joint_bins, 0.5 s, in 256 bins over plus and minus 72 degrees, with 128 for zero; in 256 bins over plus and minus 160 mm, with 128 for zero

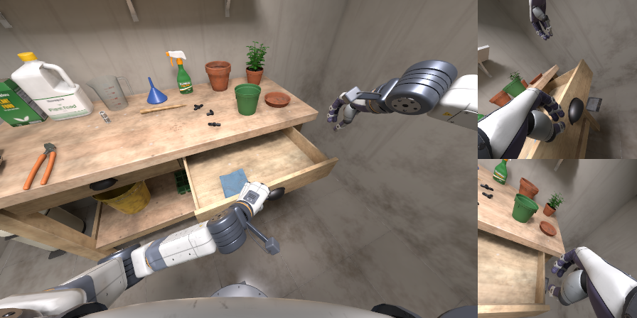R joints 131 69 -122 117 -112 55 -126, 569 -309 311, 21 1 -98, 98 4 21, 22, tips 15 28 124, 24 65 125, 6 65 125, -10 40 66, -22 40 59. L joints 23 17 -66 131 -13 -75 44, 403 -79 113, 38 -23 -90, -76 47 -45, 6, tips 15 -36 124, 23 -58 125, 6 -57 125, -10 -40 65, -22 -39 59. Torso joints 616. Base. Camera 130 0 606, 68 0 -73, 0 -100 0

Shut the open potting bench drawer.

128 128 128 128 128 128 128 58 128 128 128 128 128 128 128 128 128 128 128 128 128 128 128 107 128 122 105 72 149 164 17 128 128 128 128 128 128 128 128 128 128 128 129 128 128 128 128 128 128 128
